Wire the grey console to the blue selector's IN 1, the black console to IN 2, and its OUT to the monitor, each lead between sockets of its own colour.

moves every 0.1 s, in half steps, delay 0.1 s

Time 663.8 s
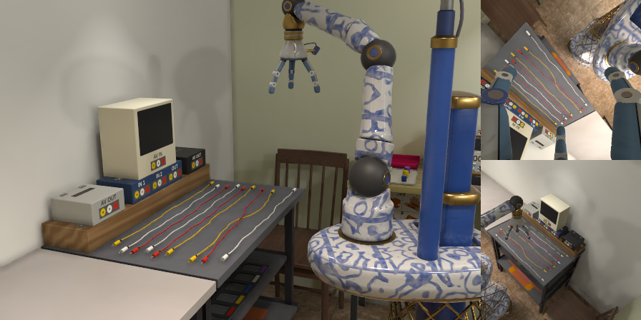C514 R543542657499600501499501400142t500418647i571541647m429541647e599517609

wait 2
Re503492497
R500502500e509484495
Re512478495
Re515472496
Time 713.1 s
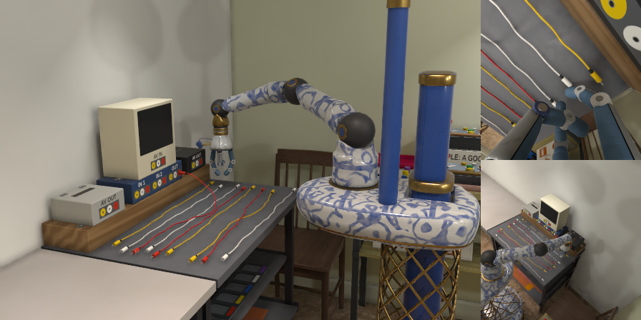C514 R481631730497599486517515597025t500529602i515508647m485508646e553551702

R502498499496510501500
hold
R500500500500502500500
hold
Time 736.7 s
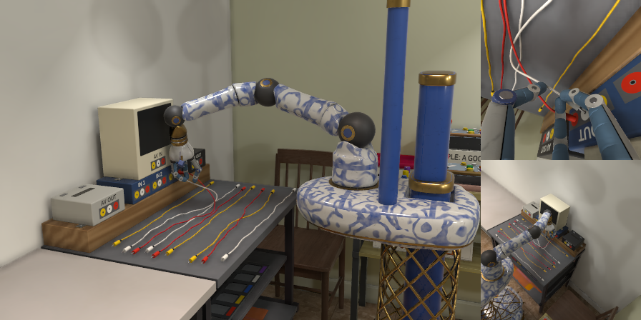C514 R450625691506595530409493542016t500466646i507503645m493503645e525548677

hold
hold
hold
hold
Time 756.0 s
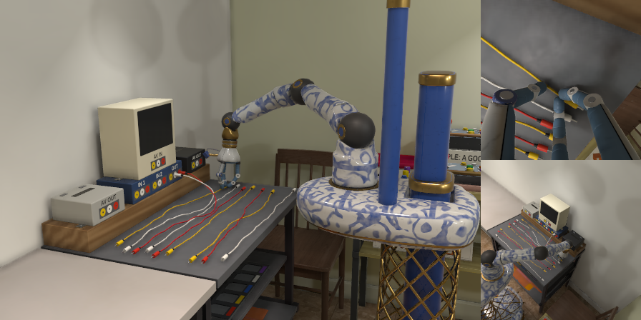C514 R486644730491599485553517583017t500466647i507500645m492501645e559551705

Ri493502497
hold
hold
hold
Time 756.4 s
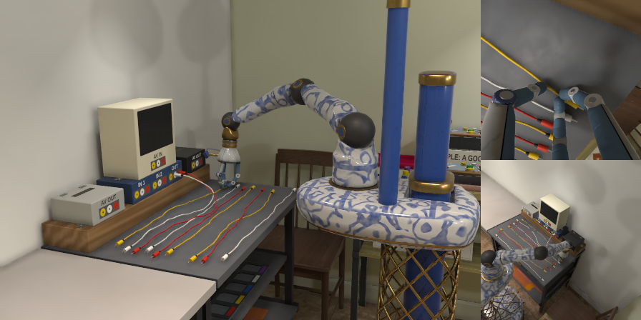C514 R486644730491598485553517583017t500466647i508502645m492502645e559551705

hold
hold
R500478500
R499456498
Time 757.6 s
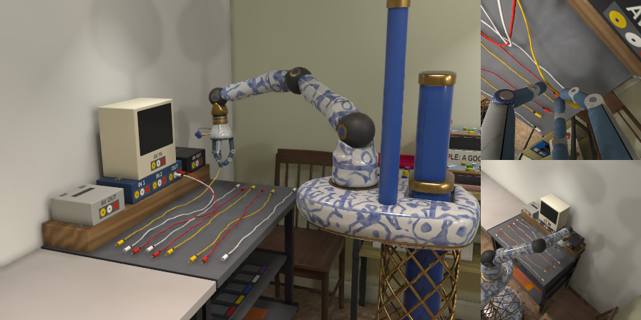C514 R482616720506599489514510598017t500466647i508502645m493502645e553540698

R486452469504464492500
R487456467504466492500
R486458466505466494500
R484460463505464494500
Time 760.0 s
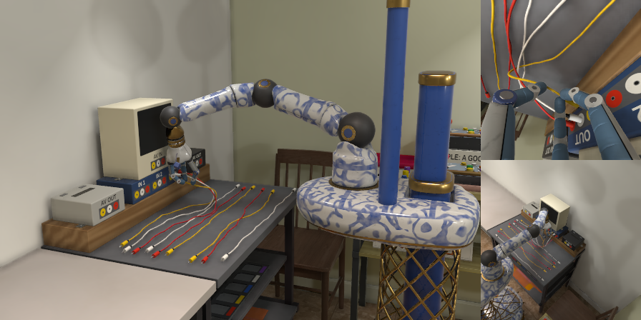C514 R449625682509595529412494547017t500466647i508503645m493503645e523549675

hold
hold
hold
R496500505501502502500
R491500508e496514501
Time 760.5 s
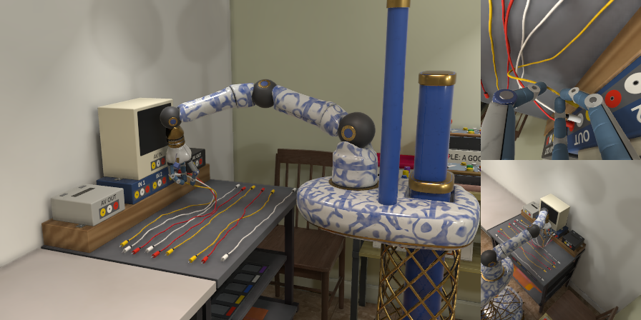C514 R448625683508595529412493548017t500466647i508503645m493503645e523549675

R490498507500502500500e494522502
R489498505e494524502
R491500504e494522502
R492500503e497518502
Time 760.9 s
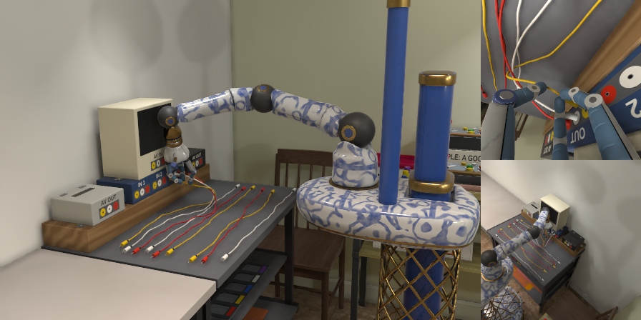C514 R447625684508595529413493549017t500466647i508501645m493501645e521554675

hold
hold
hold
hold
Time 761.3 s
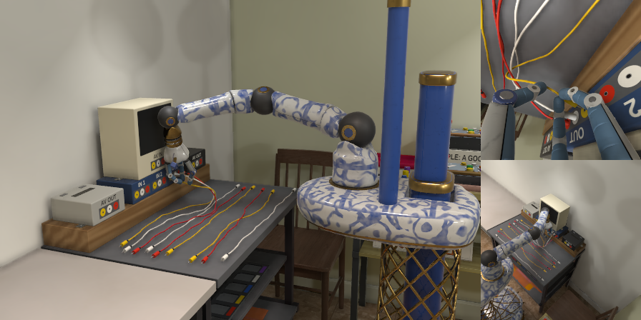C514 R446625684508595529413492548017t500466647i508500645m493500645e522555676

hold
R503500501
R508500497
R509500496
R509498496
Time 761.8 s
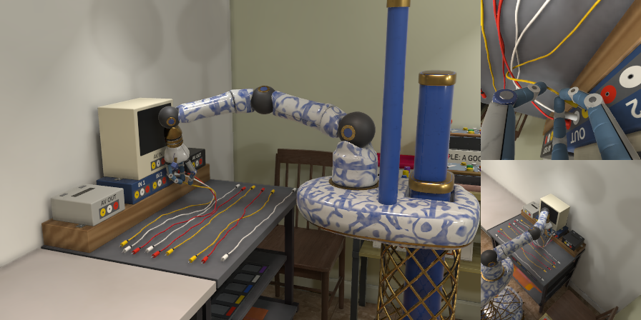C514 R447625684508595529413492548017t500466647i508502645m493502645e522554677

R506498498
hold
hold
hold
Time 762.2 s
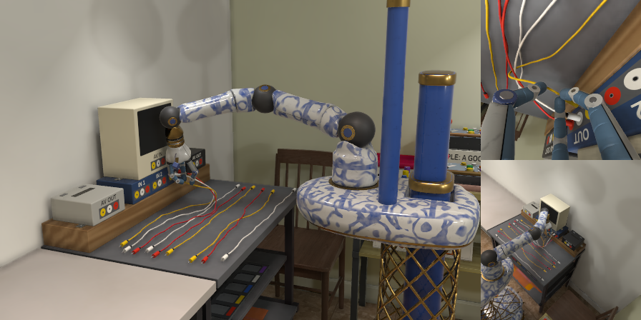C514 R448625683508595529413493548017t500466647i508502645m493502645e523554677

hold
R499496498496498501500
R497494499492496503500
R495496503
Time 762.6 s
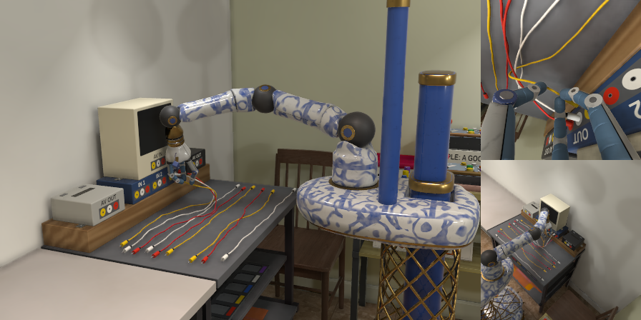C514 R448624683507596526412494547017t500466647i508502645m493502645e523553678

R491498504
R489500502
R492500503
hold
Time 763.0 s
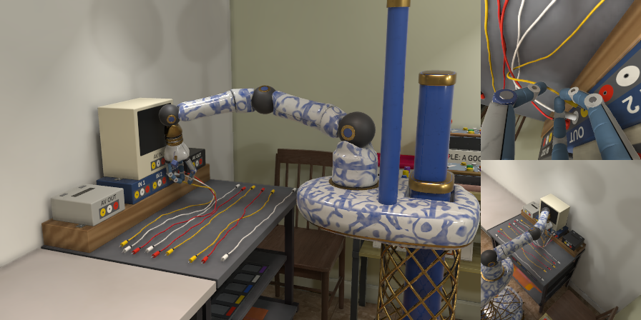C514 R446624683507596526412494547017t500466647i508501645m493501645e522554677

hold
hold
hold
hold
R503500501
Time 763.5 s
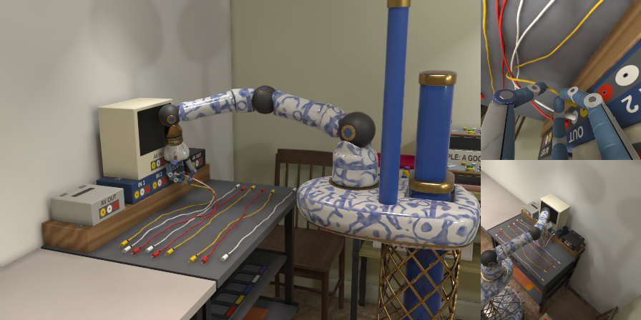C514 R446624683506596526412493547017t500466647i508501645m493500645e523554677

R508500497
R511500495
R509498496
R506498498
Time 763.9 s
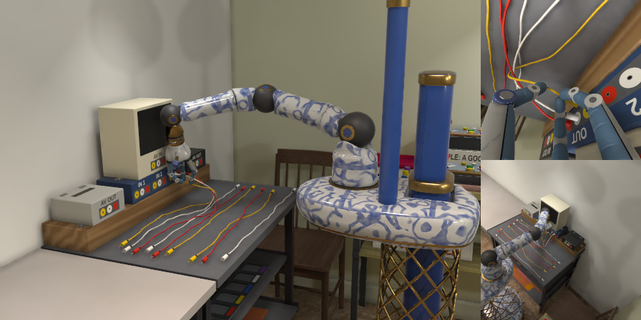C514 R448624683506596526412493547017t500466647i508502645m493502645e524553679

hold
hold
hold
hold
R498502504497496502500
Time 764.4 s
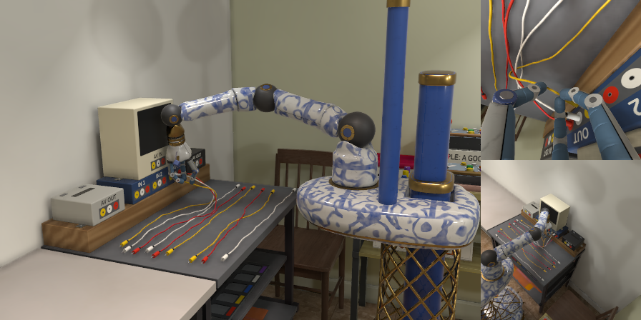C514 R448624683507596526412493547017t500466647i508502645m493502645e524553679

R496502508493492505500
R493502507495494503500
R492500506
R492500503
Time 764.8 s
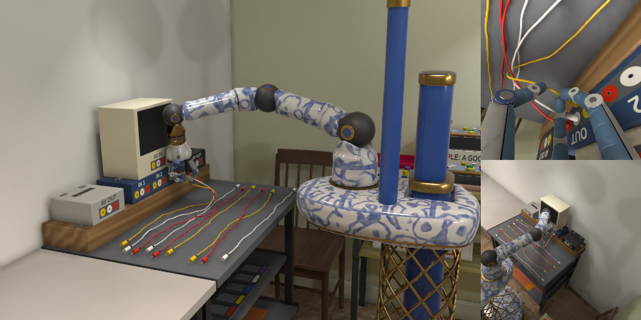C514 R447624684504597523410493544017t500466647i508502645m493502645e525554680

R493500505
hold
hold
hold
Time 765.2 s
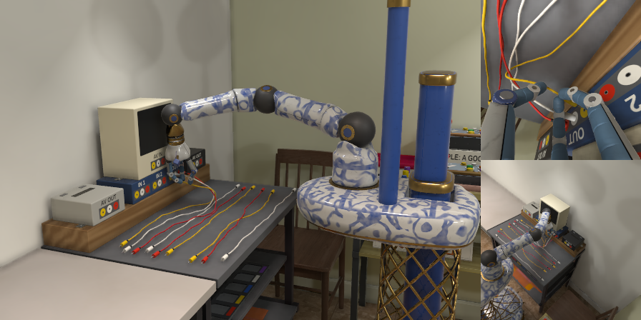C514 R446625684504597523410493544016t500466647i508500645m493500645e524554679

hold
hold
R502498499
R508498497
R509500496
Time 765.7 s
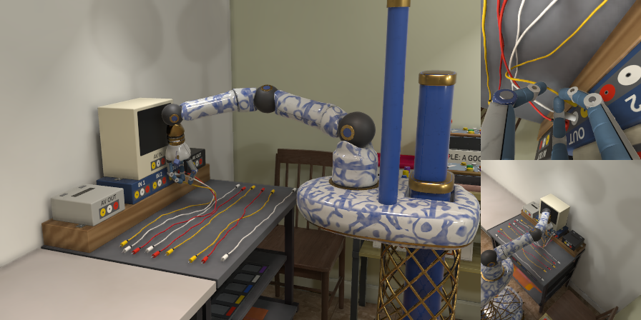C514 R447624684504597523410493544016t500466647i508501645m493501645e525553680

R509500496
hold
hold
hold
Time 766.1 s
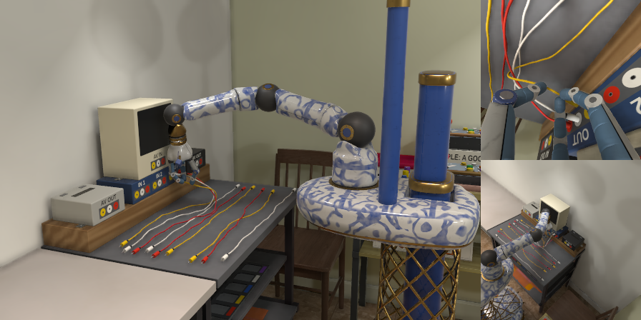C514 R448624684504597523410493544017t500466647i508502645m493502645e526553681

hold
hold
R499496498
R495492496
R492494498
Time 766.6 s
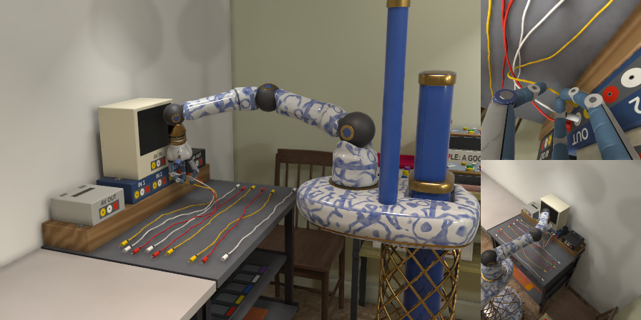C514 R448624683504597523410493544017t500466647i508502645m493502645e525553680

R491498504
R492500506
R492500503
hold
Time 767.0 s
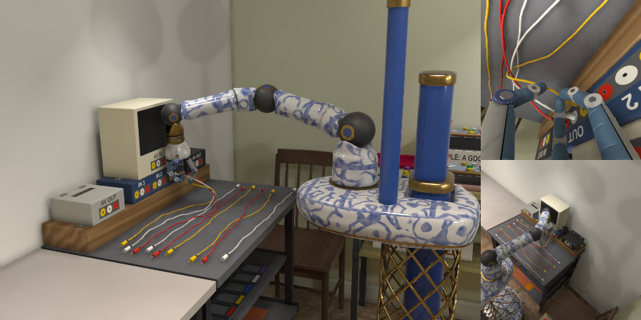C514 R446624684504597523410493544016t500466647i508500645m493500645e524554679

hold
hold
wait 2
R502498499
R508498497
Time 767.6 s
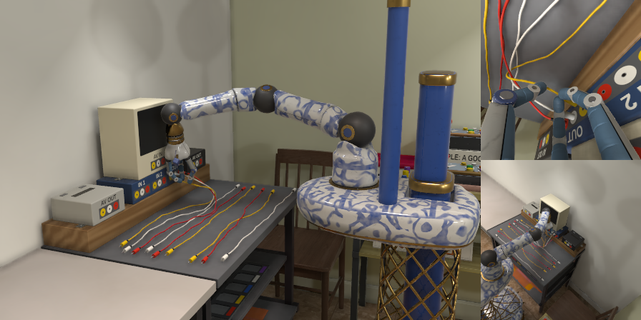C514 R446624684504597523410493544016t500466647i508500645m493500645e524553679

R509500496
R509500496
hold
hold
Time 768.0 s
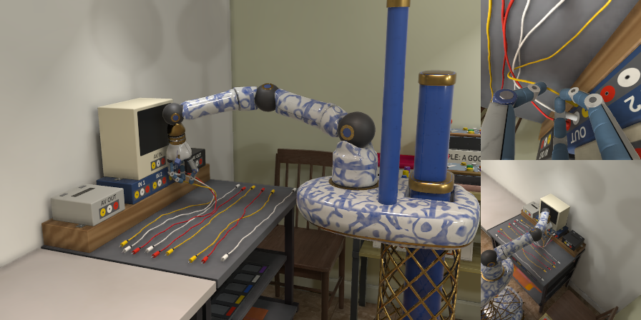C514 R448624683504597523410493544017t500466647i508502645m493502645e526552681

R500500500497500499500
hold
R501500502500500500500
hold
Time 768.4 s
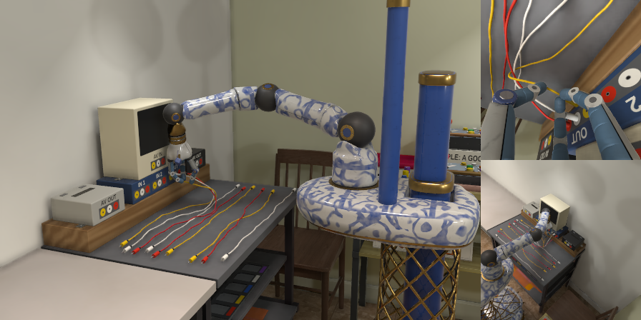C514 R448624683504597522410493544017t500466647i508502645m493502645e526553681

hold
R501494497498500501500
R501490497497498502500
R500492500497498502500
R498498501
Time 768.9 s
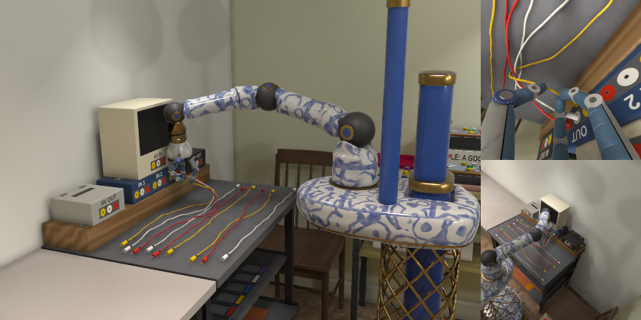C514 R448622683503598521410493543017t500466647i508502645m493502645e527552682

R494500502
R492500503
R494500502
R494500502
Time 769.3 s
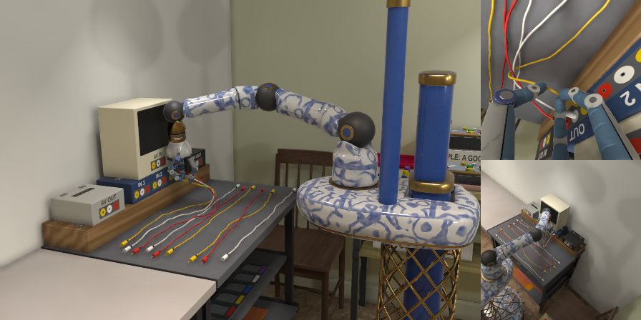C514 R447623683502598521410493543017t500466647i508502645m493502645e526553681

hold
hold
hold
hold
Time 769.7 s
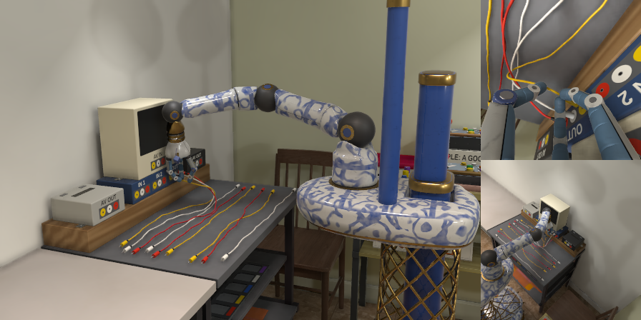C514 R446623683502598521410493543017t500466647i508502645m493502645e525553680

hold
R499496503499498506500
R498496504497496509500
R498496504495496511500
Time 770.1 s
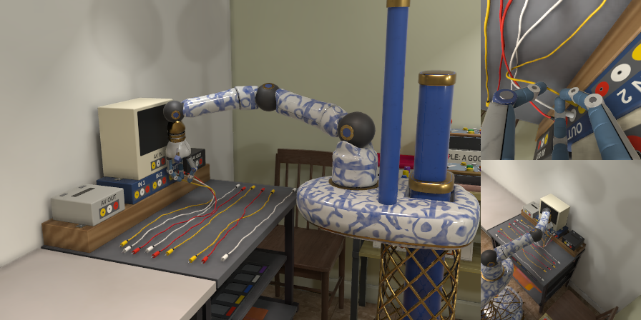C514 R446622684499598520410490542017t500466647i508502645m493502645e527552682

R497496502496496508500
R498496501496498505500
hold
hold
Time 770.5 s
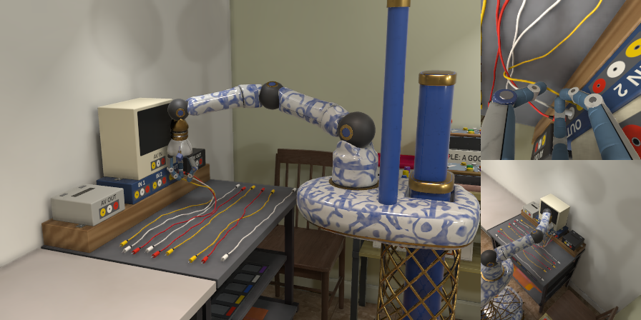C514 R446621684494598517410488541017t500466647i508502645m493502645e530552685

hold
hold
R498500501499498506500
R495498503498496511500
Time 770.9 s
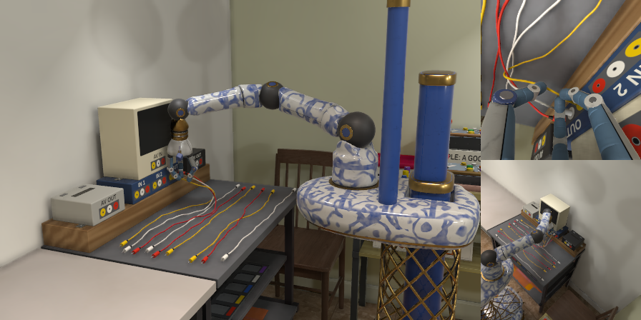C514 R445622684493598517409486540017t500466647i508502645m493502645e530551685

R493498507501496519500
R490500507505496525500
R488500508509496528500
R488502508508496526500
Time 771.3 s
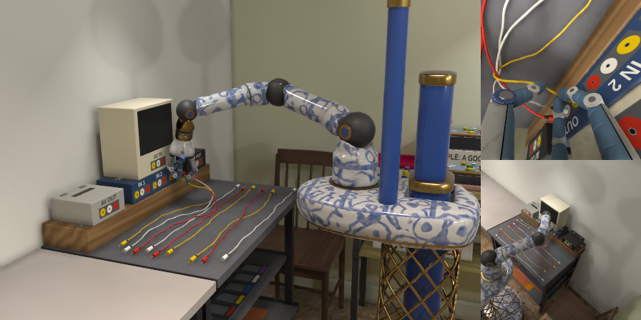C514 R443621685476595520412470536017t500464647i508499644m493499644e537549691

R492502506506498515500
hold
R498500501499500498500
R504500499495500493500
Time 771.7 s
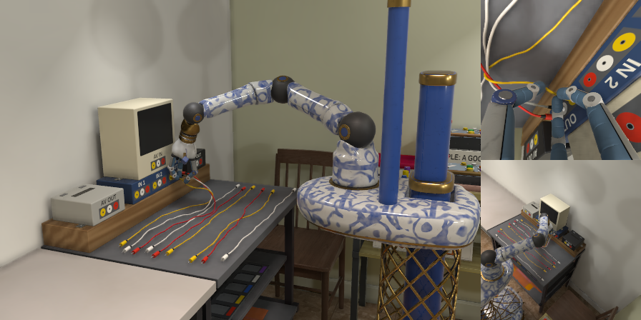C514 R443621685471593521413465535018t500464647i508498644m493498644e539548692

R506500498493502486500
R506498498492502481500i492502497m507502497
R503498498495502486500i492500496m507499496
R503500498
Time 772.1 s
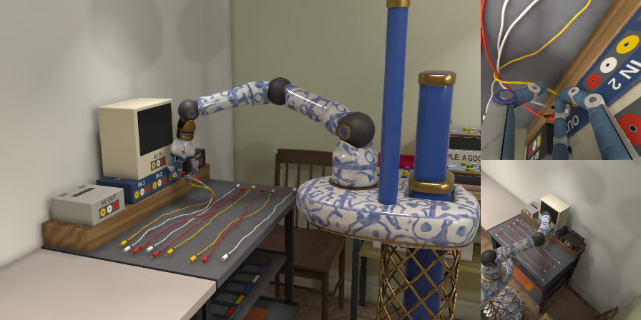C514 R444621685481597517410476537016t500466647i507503645m493503645e536549690

hold
hold
Ri504502500m496502500
Ri506504500m494504500
Ri506504500m494504500
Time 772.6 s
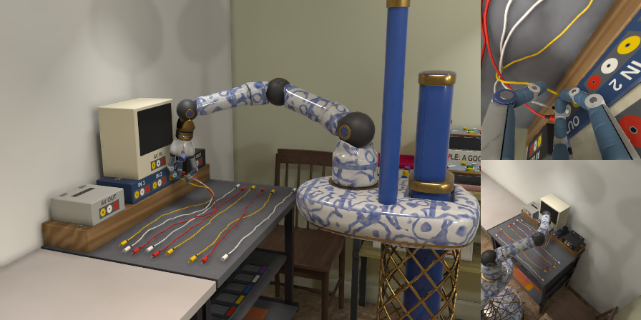C514 R445621684481597517410476538018t500466647i509504645m492504645e536549690

hold
Ri500500501m500500501
Ri498499501m502499501
Ri497499501
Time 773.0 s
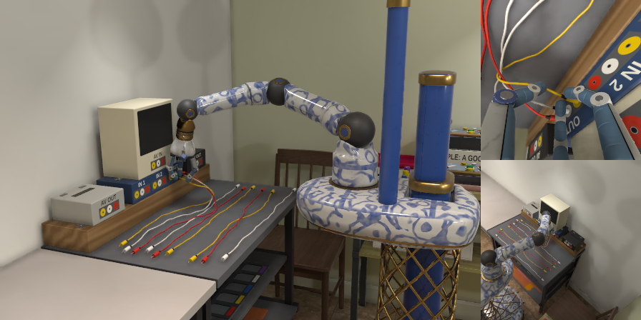C514 R445621684481597517410476538025t500466647i513506646m488506646e536549690

hold
Rm501500501
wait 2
R511482495499496498500
R522464490497490499500
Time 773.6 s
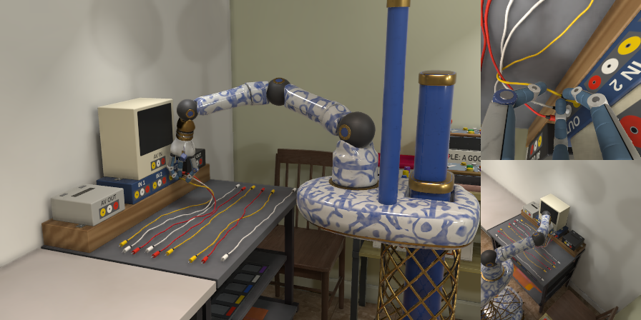C514 R445621684481597517410476537022t500466647i510506646m490506647e536548690

R525458483497478499500
R520460479498470497500
R513466474497466495500
R510470469495464493500
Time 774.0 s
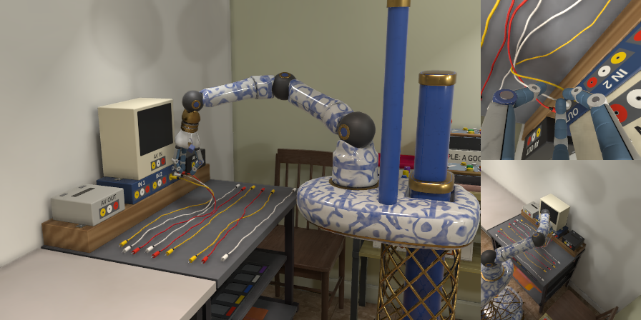C514 R450612680480597512405478521022t500466647i510506646m490506647e541544692

R506474467497462492500
R504476468498462494500
R504480468498464494500e493506497
R504482468497464492500
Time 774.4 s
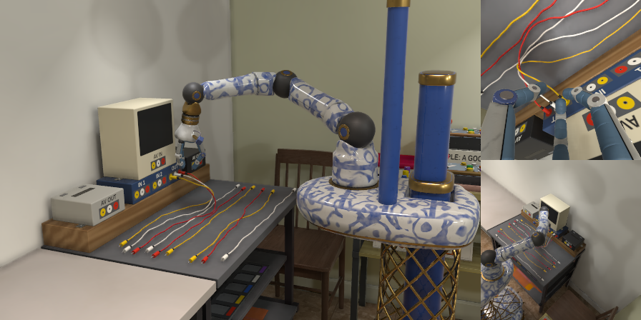C514 R451606673482598505402483493022t500466647i510506646m490506647e541543692

R503484466497464492500
R503486466498464494500
R503488466501464494500
R504490463501464494500
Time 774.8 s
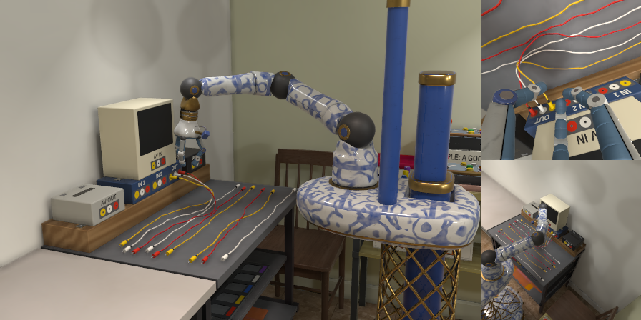C514 R452603665487599500407487466022t500466647i510506646m490506647e538544690

R504492463501464494500
R505492465499462496500
R505494465499462496500
R506496462498464497500
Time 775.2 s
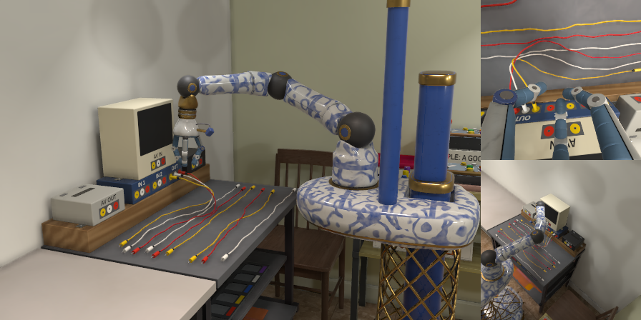C514 R454601657491600497420491440022t500466647i510506646m490506647e535544687

R506498459498464497500
R506500462499464498500
R504502461499464498500e489490484
R505502458499462498500
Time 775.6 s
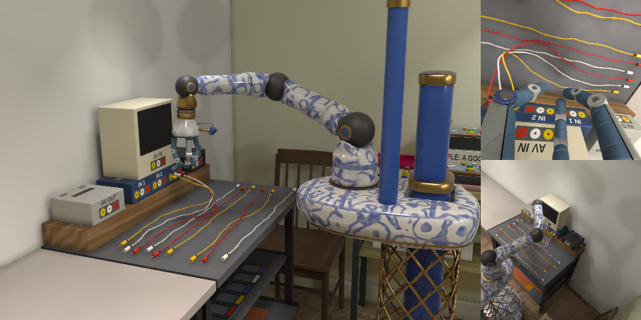C514 R455601648494600494440492421022t500466647i510506646m490506647e533543684

R502506457499464498500
R500512461499468498500
R497518468499474498500
R496524473497480499500e486506487
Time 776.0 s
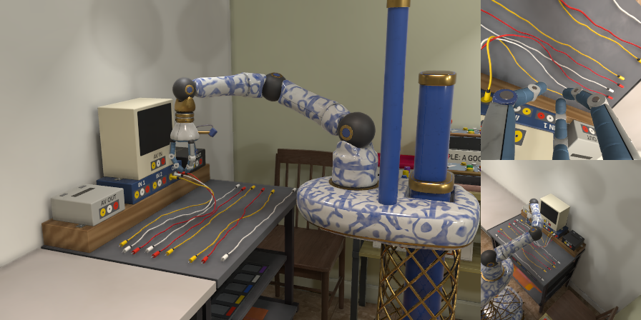C514 R455603639497600493463492408022t500466647i510506646m490506647e529545681

R495528479498488501500e491494487
R494526485500496500500
R496516491
hold
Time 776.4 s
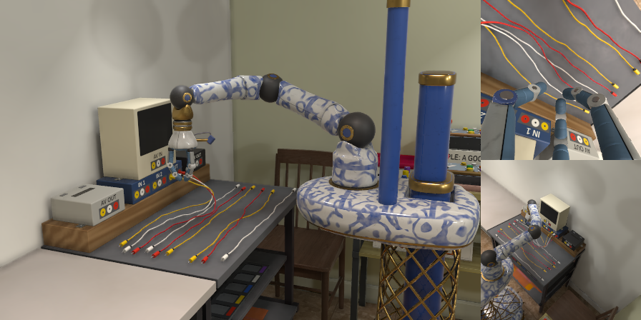C514 R454609635498600492470491405022t500466647i510506646m490506647e527545679

hold
hold
B500502500
B500509500
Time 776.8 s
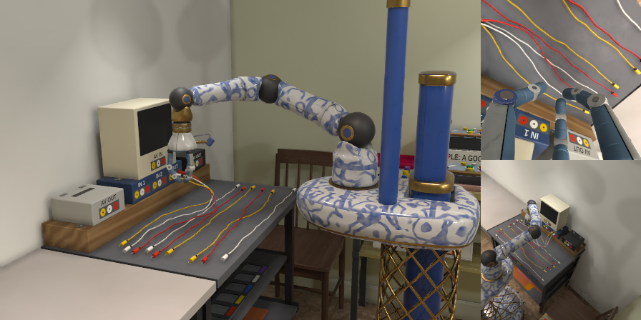C514 R454609634497600492469491405022t500466647i510506646m490506647e527545679

B500518500
B500527500
B500535500
B500542500
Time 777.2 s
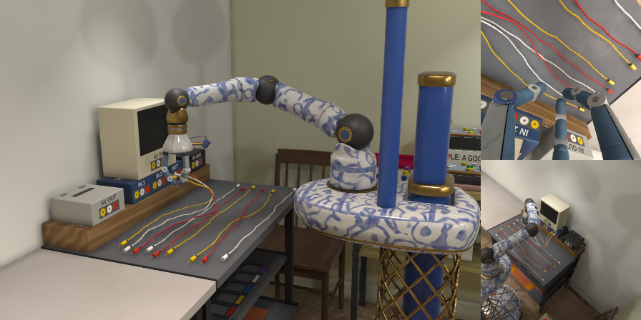C514 R449609624497600492469491405022t500466647i510506646m490506647e523545668

B500546500
B500549500
B500549500
B500548500
